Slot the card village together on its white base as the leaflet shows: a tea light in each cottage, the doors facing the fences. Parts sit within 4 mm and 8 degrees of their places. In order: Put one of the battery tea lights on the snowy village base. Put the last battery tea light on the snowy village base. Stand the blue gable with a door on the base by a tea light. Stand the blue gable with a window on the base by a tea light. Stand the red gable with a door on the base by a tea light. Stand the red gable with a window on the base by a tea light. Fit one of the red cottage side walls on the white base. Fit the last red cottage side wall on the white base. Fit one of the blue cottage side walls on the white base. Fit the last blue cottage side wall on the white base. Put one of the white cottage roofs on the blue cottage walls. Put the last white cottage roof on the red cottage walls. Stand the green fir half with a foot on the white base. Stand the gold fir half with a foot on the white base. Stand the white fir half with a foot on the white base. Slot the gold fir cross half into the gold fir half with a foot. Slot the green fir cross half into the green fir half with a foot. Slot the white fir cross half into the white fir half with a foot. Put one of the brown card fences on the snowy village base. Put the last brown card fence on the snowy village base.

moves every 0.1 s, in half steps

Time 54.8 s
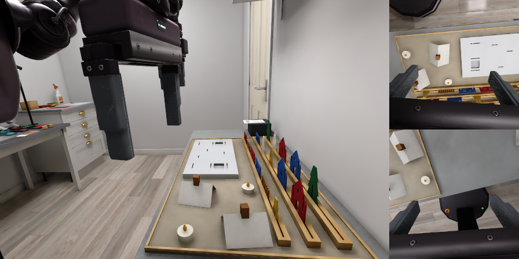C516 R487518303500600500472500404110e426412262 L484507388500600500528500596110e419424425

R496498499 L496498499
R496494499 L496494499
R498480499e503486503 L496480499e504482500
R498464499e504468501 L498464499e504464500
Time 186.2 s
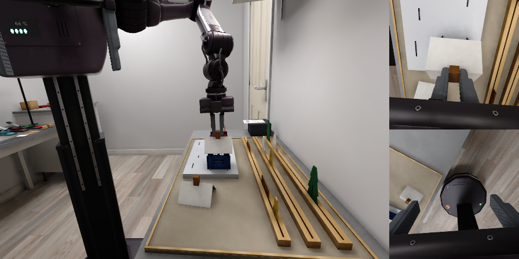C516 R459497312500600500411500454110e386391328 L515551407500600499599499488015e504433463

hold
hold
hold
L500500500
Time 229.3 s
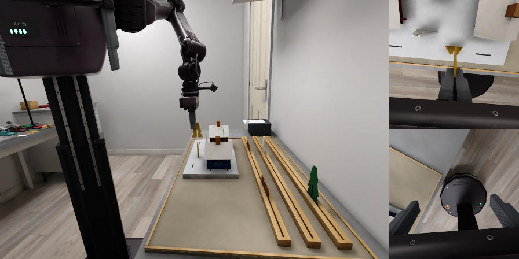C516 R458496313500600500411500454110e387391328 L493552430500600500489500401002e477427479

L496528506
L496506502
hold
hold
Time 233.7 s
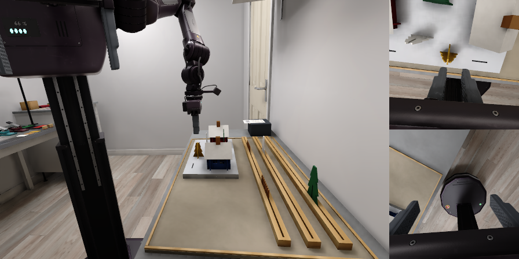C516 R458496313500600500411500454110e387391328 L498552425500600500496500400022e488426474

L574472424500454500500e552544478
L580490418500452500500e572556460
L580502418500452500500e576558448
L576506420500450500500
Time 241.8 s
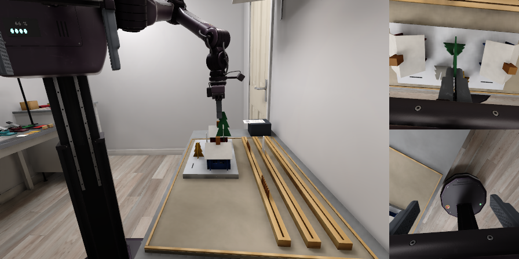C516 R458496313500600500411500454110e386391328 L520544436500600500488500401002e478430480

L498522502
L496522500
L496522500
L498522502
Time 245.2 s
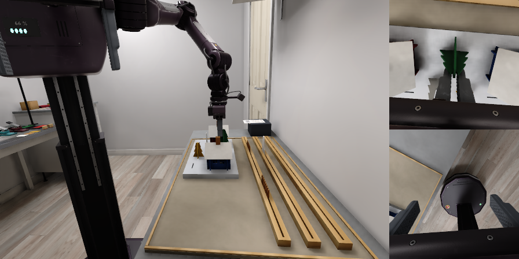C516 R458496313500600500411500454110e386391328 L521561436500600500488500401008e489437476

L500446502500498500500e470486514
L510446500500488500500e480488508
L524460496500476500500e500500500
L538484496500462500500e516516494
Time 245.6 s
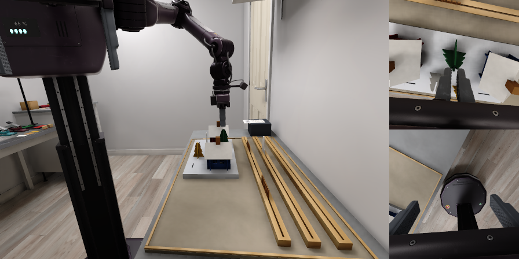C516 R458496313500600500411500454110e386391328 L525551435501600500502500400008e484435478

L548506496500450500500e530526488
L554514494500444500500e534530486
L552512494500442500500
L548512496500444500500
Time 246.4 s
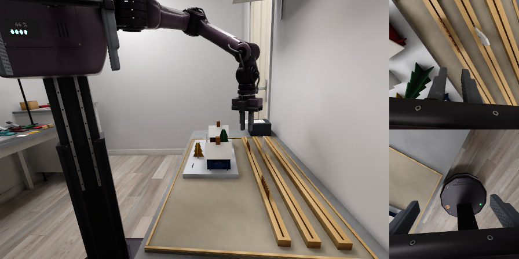C516 R458497313500600500411500454110e386391328 L549557433500600500578500437022e498445470

L550512496500444500500e536522472
L550512496500444500500e540518466
L550512496500444500500
L546510494500452498500
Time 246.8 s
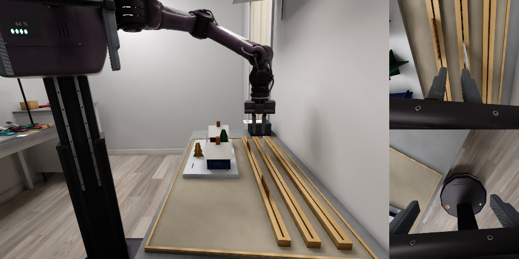C516 R458496313500600500411500454110e386391328 L560561432499600500597501475022e506449464

L538508496500462498500
L520504498500480500500
hold
L498496502500500498500
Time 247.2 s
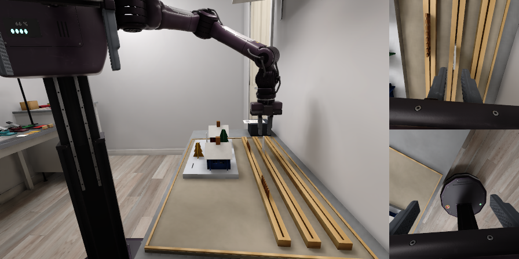C516 R458496313500600500411500454110e386391328 L565562431499600500599501488022e509450459

hold
hold
L496514496
L496530492
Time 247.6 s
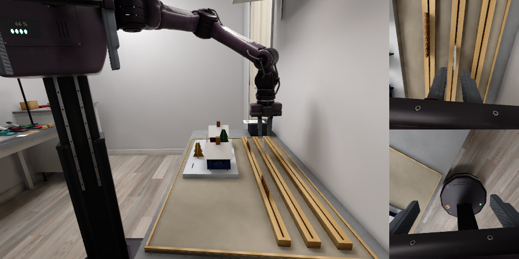C516 R458496313500600500411500454110e386391328 L565564431500600500599500488022e510450459

L496532494
L496528496
L496520498500498500500
L496514500
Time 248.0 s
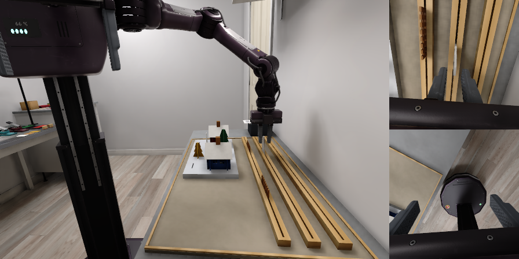C516 R458496313500600500411500454110e386391328 L565570430500600500599500489022e513451454

hold
hold
L498498500
L498498500500500500478
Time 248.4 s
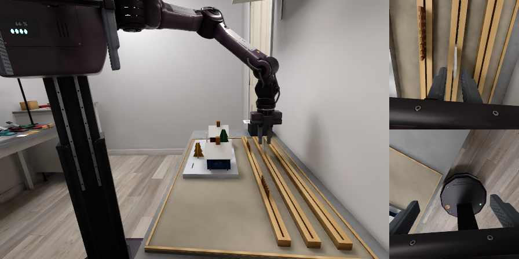C516 R458496313500600500411500454110e386391328 L565571430500600500599500489022e513451454

hold
hold
hold
hold
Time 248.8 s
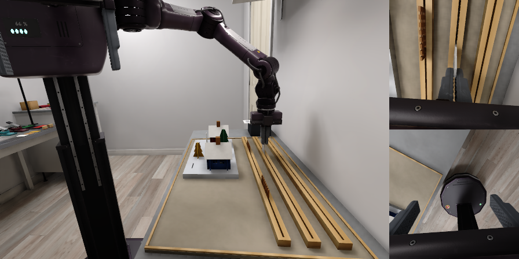C516 R458496313500600500411500454110e386391328 L565571430500600500599500489002e513451453

hold
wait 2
L496470500e496492510
L494440502e482484526
L484416506500506500500e468486542
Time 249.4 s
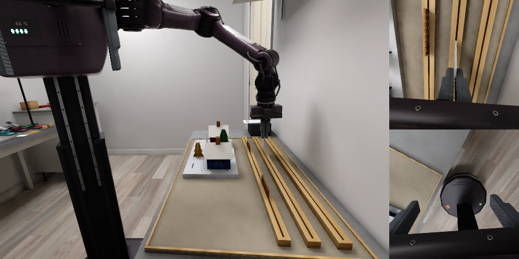C516 R458496312500600500411500454110e386391328 L564563430500600500599500488002e511449457

L470402508500516500500
L448410514500532500500
L430430518500548500500
L424452518500556500500
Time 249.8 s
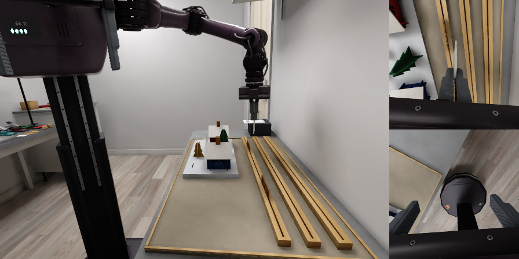C516 R458496313500600500411500454110e386391328 L552545433501600500592499461002e498444470

L424466520500556502500e446478538
L424474520500556502500e446482534
L422480520500556502500e446478530
L424484520500556500500e444472526
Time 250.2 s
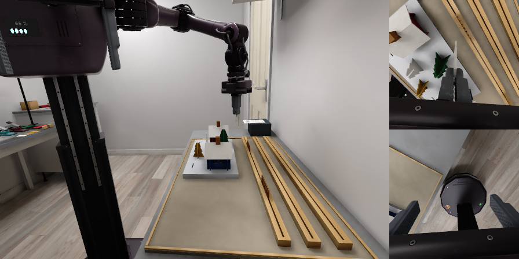C516 R458496313500600500411500454110e386391328 L536540437500600500566500425002e485439478

L424486520500556500500e444474522
L422486520500556500500e442472518
L426486520500554500500e442470514
L444490516500542500500e456478508
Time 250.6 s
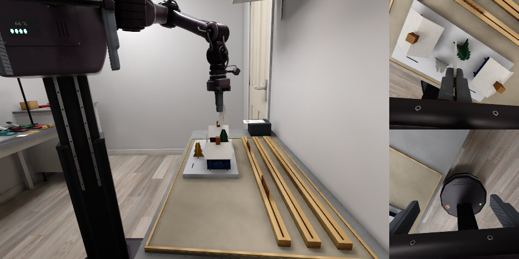C516 R458496313500600500411500454110e386391328 L520537442501600501530500405002e471432483

L462494510498528502500e472486504
L468494508500522502500
L470494510500522500500e486464492
L468496510500524500500e508412468
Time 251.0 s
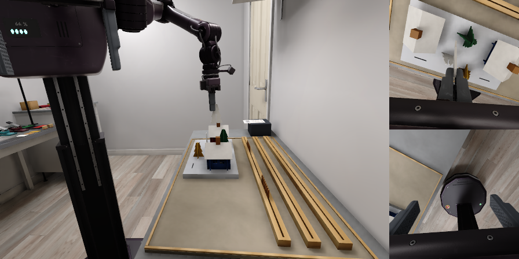C516 R458496313500600500411500454110e387391328 L513536443500600500512500401002e465427483

L456506512500530500500e530386444
L446516512498538500500e530406442
L454526510498532498500e530450460
L472538510e542488476
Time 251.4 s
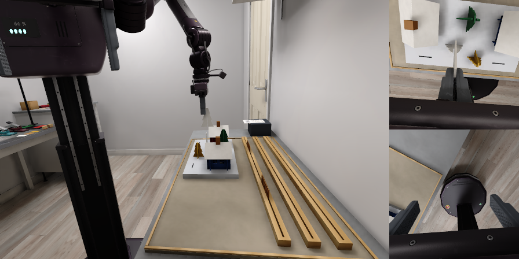C516 R458496312500600500411500454110e387391328 L504541445500600500489500401002e471408472

L484534506500502500500e542506486
L494516504
hold
L496498500
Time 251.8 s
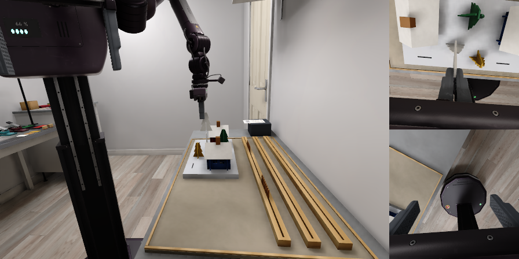C516 R458496313500600500411500454110e387391328 L503545446500600500489500401002e476408470

hold
hold
L500502500
L502508500
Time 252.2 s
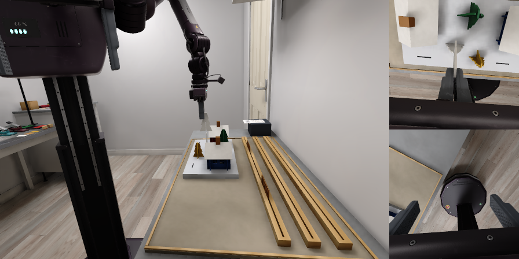C516 R458496313500600500411500454110e386391328 L503545446500600500489500401002e477408470

L502510500
L500510500
L496514500
L496520500
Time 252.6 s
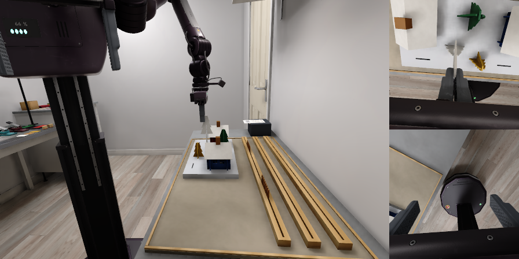C516 R458496313500600500411500454110e386391328 L503548446500600500489500401002e479411471

L498522500
L498522502
L498522500
L498522500
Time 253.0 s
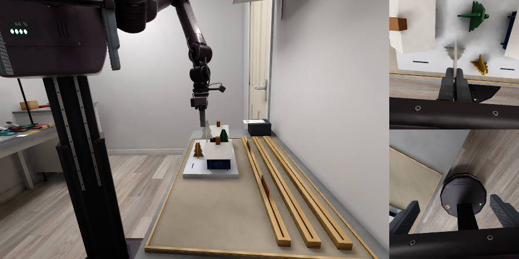C516 R458496313500600500411500454110e386391328 L503554446500600500489500401002e484415471

L498522500
L496522502
L496522502
L496520502
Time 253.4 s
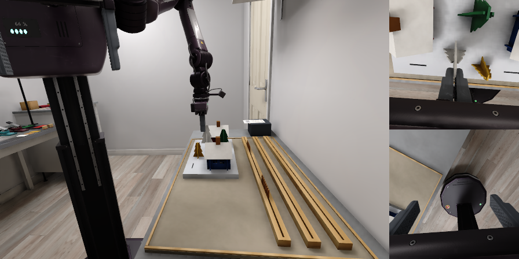C516 R458496313500600500411500454110e386391328 L503559446500600500489500401002e488419470

L498520502e512522502
L496522502
L496522500
L496522500
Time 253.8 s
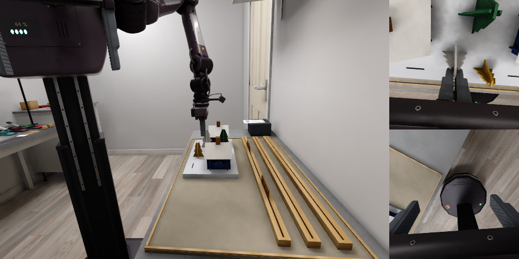C516 R458496313500600500411500454110e386391328 L503564446500600500489500401002e491423470

L496516502
L498510502
L498508502
L496506500
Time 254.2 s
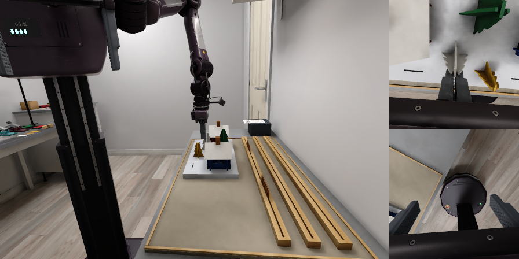C516 R458496313500600500411500454110e386391328 L503567446500600500489500401002e494426470

hold
L498500500
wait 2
L498500500498502500510
L498500500498502500507
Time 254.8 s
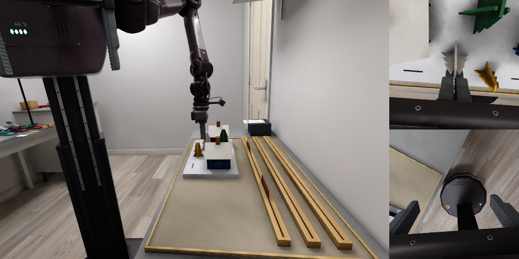C516 R458496313500600500411500454110e386391328 L503567446500600500488500401002e494426469

L498500500500500500500
hold
hold
hold
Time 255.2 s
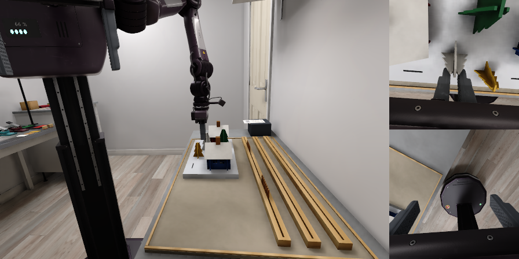C516 R458496313500600500411500454110e386391328 L503568446500600500488500401008e494426469

hold
hold
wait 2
L498472502500500500514
L498444500
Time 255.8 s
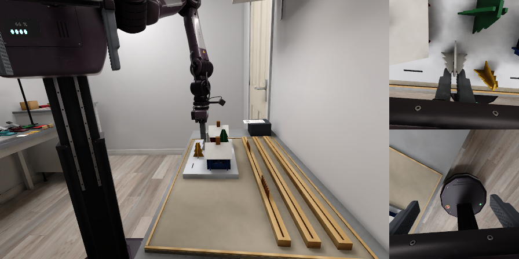C516 R458496313500600500411500454110e386391328 L503565446500600500488500401008e492424470

L502430490500496500500e454454510
L510430474500490500500e458462508
L524448448500474500500e490492502
L536474422500456500500e524524498
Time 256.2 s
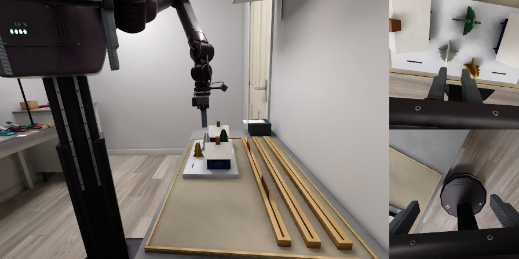C516 R458496313500600500411500454110e386391328 L506551439500600500499500400022e485417471

L546492410500448500500e548548492
L548498408500446500500e560556484
L546498408500444500500e564558476
L542500408500444500500e566560466
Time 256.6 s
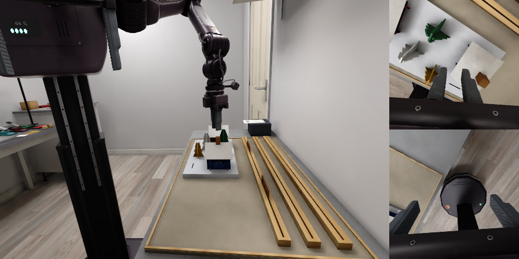C516 R459496313500600500411500454110e387391328 L517550419500600500539500408022e496428468

L540500408500446500500e564560458
L542498408500446500500
L544498406500444500500
L544500408500444498500
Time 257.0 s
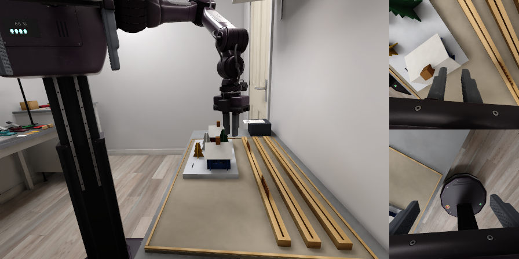C516 R458496313500600500411500454110e386391328 L527550398500600500574500432022e510440458

L544504408500446498500
L544510408500446500500
L542522410500446500500
L540536416500450500500
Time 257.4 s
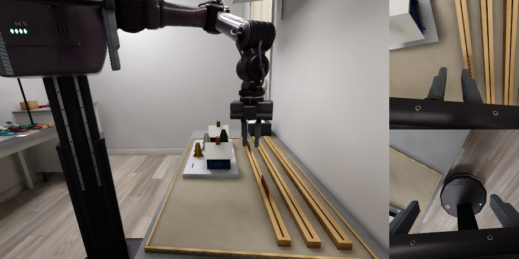C516 R458496313500600500411500454110e386391328 L538554377500600500595500469022e520451441

L532558432500462498500
L522576452500476498500
L510570478500490498500
L502550496
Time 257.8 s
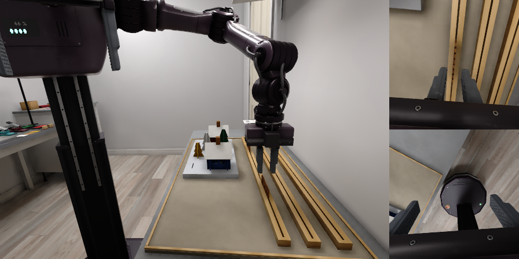C516 R458497312500600500411500454110e386390328 L544569365499600501599501489022e523462426

L498524504
L496506504
hold
hold
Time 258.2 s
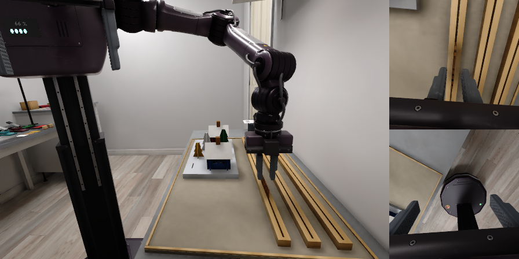C516 R458496313500600500411500454110e386390328 L544572366500600501599500488022e523463425

L498508502
L498520502
L496522502e500506488
L496518504e502504484
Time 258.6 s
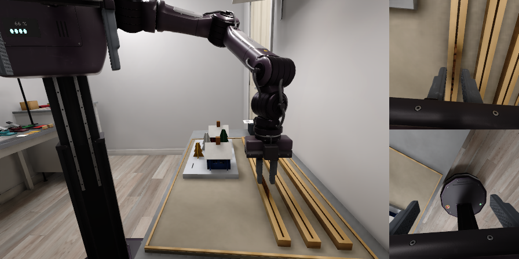C516 R458496313500600500411500454110e386391328 L544576366500600501599500488022e523464424

L498512500
L496508502
L496504502
L498500502
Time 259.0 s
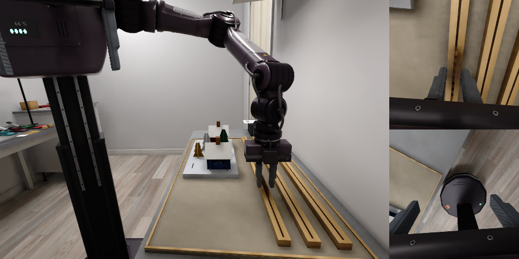C516 R458496313500600500411500454110e386391328 L544578366500600500599500488022e523464423

hold
L498498500500498500478
hold
hold
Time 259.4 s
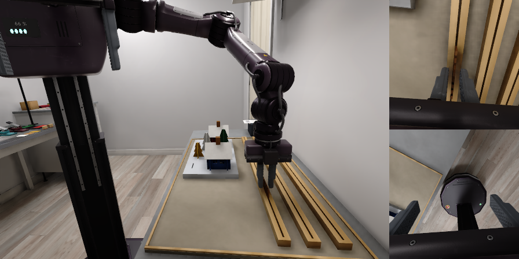C516 R458496313500600500411500454110e386391328 L544578366500600501599500489009e523465423

hold
hold
L498496502
hold
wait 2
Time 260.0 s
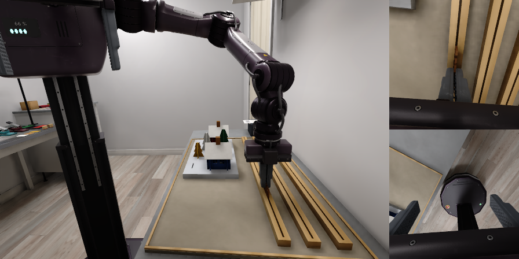C516 R458496313500600500411500454110e386391328 L544578366500600501599500489002e523465423

L498470500
L496438502
L486412510
L472400524
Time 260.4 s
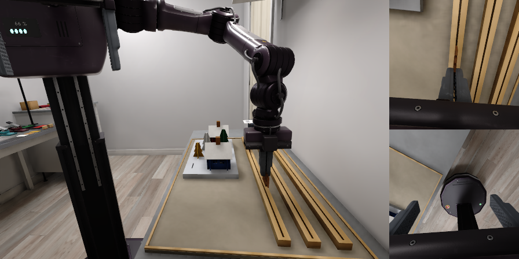C516 R458496312500600500411500454110e386391328 L543567367500600500599500489002e523459428

L450408542
L430428558
L418448570
L412464574
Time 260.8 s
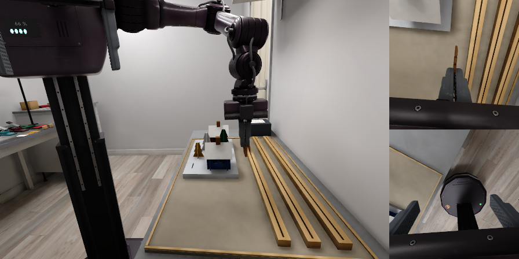C516 R458496313500600500411500454110e386391328 L529550379501600500599499489002e518449445

L408476576
L406484578
L406490576e454460560
L408500576e452464554
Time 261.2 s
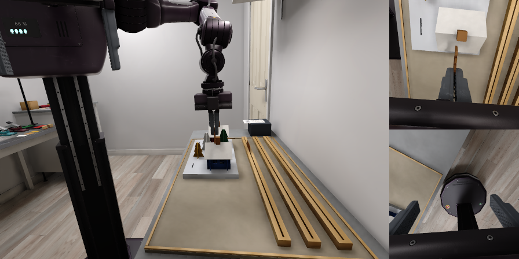C516 R458496313500600500411500454110e386391328 L509546396501600501599499489002e509439459

L414522570
L424548562
L452576540
L476592520
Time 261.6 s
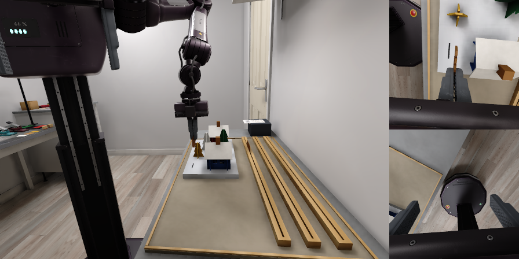C516 R458496313500600500411500454110e386391328 L494557408500600501599500489002e506436461

L490580508
L496556504
L496528504
L496506502
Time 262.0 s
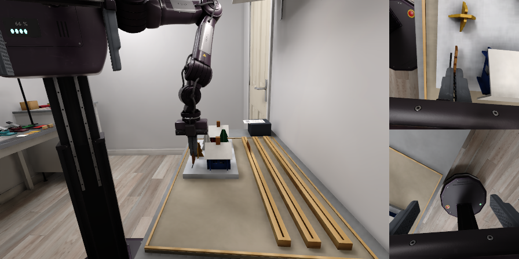C516 R459497312500600500411500454110e386391328 L493571409500600501599500489002e512443455

hold
L498498500
hold
hold
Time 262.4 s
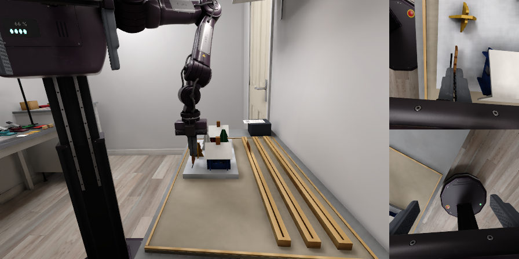C516 R458496313500600500411500454110e386391328 L493570409500600501599500489002e513443454

hold
L498500498
hold
L498498500
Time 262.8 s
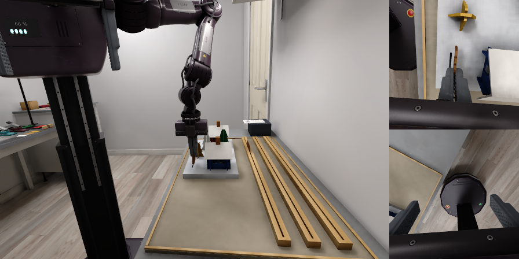C516 R458496313500600500411500454110e386391328 L493571409500600501599500489002e513443454

hold
hold
L496500502
L492502502
L490506502500502500500
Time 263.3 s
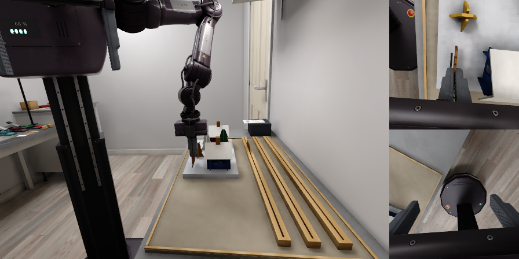C516 R458496313500600500411500454110e386391328 L492571409500600501599500489002e513443454

L490506502
L492506502
L494508502
L496508502
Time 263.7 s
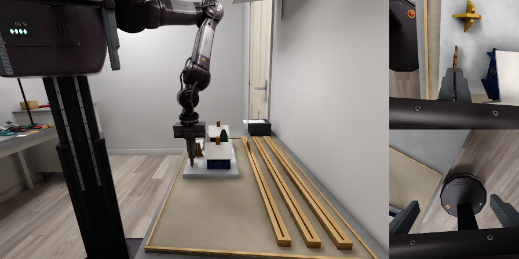C516 R458496313500600500411500454110e386391328 L491573409500600501599500488002e514444453

L498508500
L498508500
L498508502
L498508502
